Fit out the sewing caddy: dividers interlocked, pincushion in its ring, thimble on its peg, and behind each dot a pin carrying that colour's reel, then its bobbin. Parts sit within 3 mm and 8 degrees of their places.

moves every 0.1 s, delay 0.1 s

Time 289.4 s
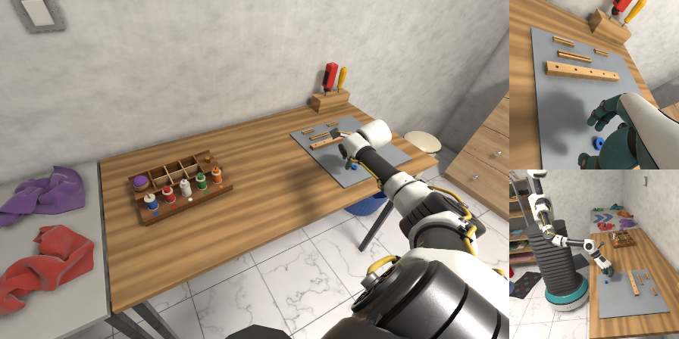C544 R593652418499600500525500597039t515520625i524574625m507574625r490540566l478539559e588595312 E463543

R521504503501504499500
R510502501
hold
R499498498500500500500
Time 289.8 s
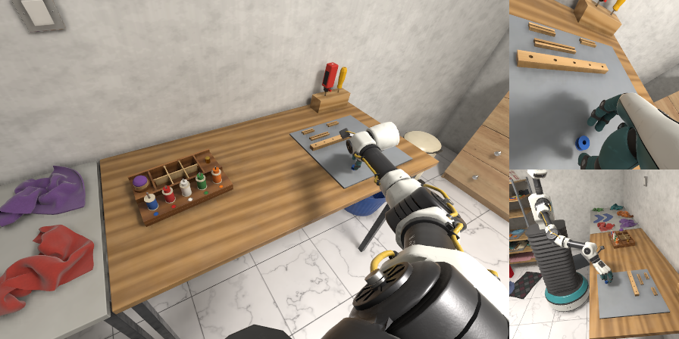C544 R601654420500600500530500595039t515520625i524574625m507574625r490540566l478539559e583595316 E463543

hold
hold
R498503497t500505500i500495500m500495500
R498508496
R498510496t500505500i500495500m500495500
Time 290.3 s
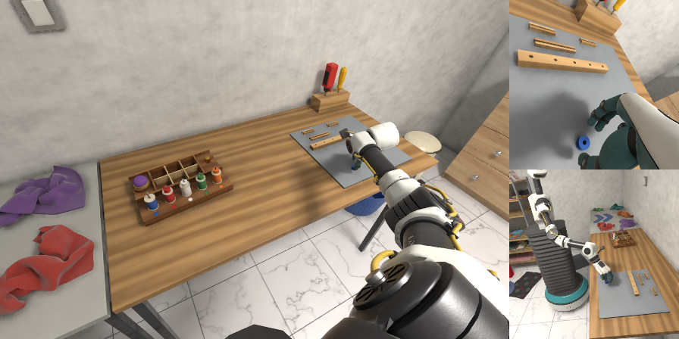C544 R601655420500600500530500595037t515521625i524573626m507573625r490540566l478539559e582596316 E463543

R499507497t500505500i500494500m500495500
R499503498t500505500i500495500m500495500
Rt500505500i500494500m500495500
Rt500505500i500494500m500495500
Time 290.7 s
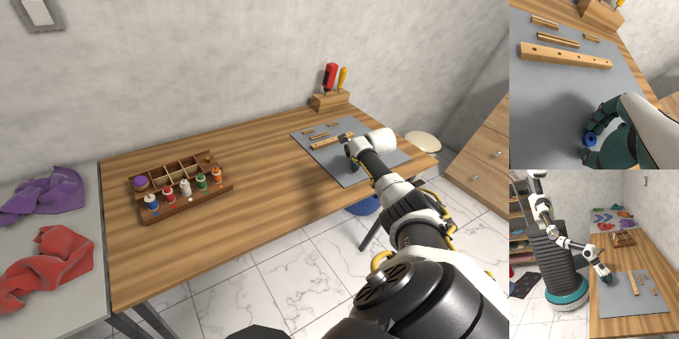C544 R601659419500600500530500595023t515528625i524565626m507566625r490540566l478539559e580598317 E463543

Rt500504500i500494500m500495500
Ri500494500m500495500
Rt500504499i499498499m500499499
Rt501509497i499497498m499498498r500500499l500500499
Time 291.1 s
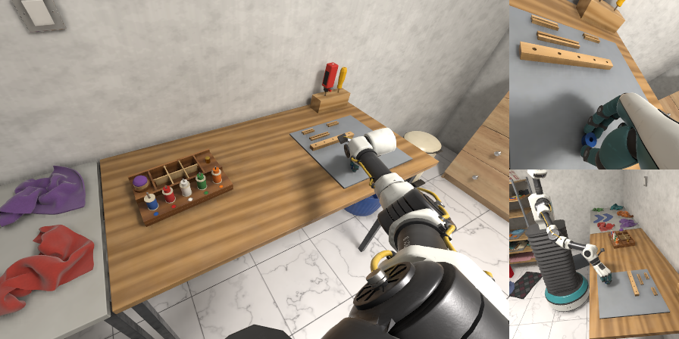C544 R601659420500600500530500595015t515530625i524560626m507561626r490540566l478539559e580598317 E463543

Rt501513496i499496498m499497498r500500497l501500497
Ri499494498m499495498
Rr500500497l501501497
Rr500500497
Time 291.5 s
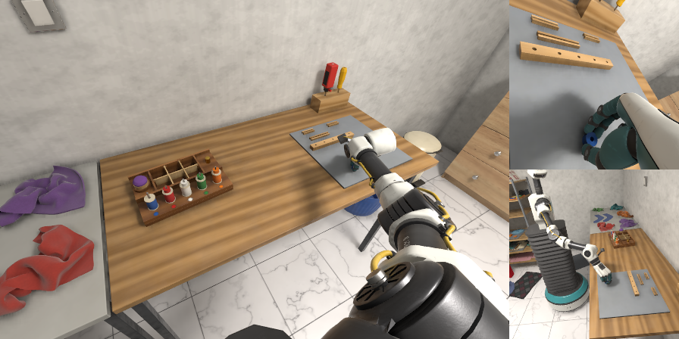C544 R601659420500600500530500595013t515532624i524560625m506561625r490540563l479539557e580598317 E463543

R499497497r500500497l500500498
Rt501507498i499496499m500496499r500500497l500500498
Rr500500497l500500498
Rl500501498
